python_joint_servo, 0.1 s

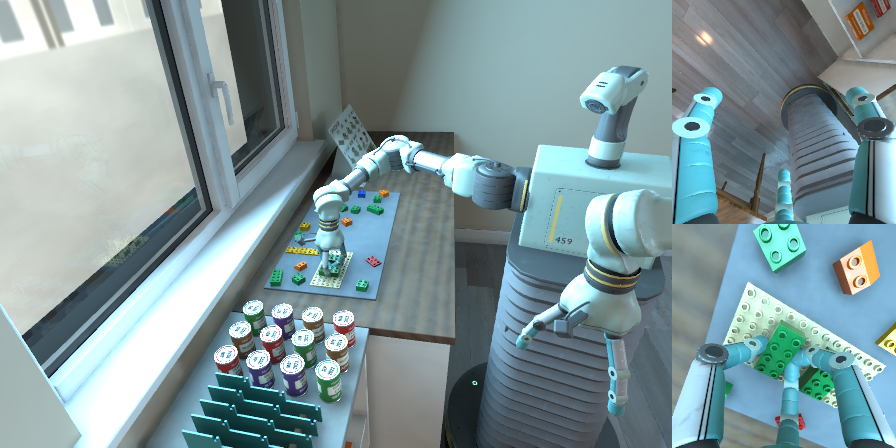R joints 92 124 -108 100 -116 82 -58, 121 -668 31, 9 -1 -100, -97 -20 -9, 23, tips 0 -28 146, 6 14 140, -5 14 140. L joints 118 6 -99 72 -100 114 -63, 510 -13 319, 0 0 -100, 0 -100 0, 142, tips 0 82 147, 71 -41 147, -71 -41 147. Torso joints 315. Base. Camera 1050 -119 841, -75 -42 -51, -45 89 -7
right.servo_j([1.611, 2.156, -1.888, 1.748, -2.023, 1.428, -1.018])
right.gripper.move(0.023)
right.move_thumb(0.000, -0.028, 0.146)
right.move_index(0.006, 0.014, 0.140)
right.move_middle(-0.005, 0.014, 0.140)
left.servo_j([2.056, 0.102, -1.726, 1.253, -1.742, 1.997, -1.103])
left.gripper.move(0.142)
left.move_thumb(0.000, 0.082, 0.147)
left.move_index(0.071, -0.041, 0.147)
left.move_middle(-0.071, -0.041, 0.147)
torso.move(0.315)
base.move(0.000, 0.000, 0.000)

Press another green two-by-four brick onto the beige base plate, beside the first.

right.servo_j([1.614, 2.156, -1.880, 1.752, -2.037, 1.457, -1.023])
right.move_thumb(0.000, -0.030, 0.146)
right.move_index(0.007, 0.014, 0.140)
right.move_middle(-0.006, 0.014, 0.140)
left.servo_j([2.058, 0.100, -1.726, 1.252, -1.742, 1.999, -1.103])
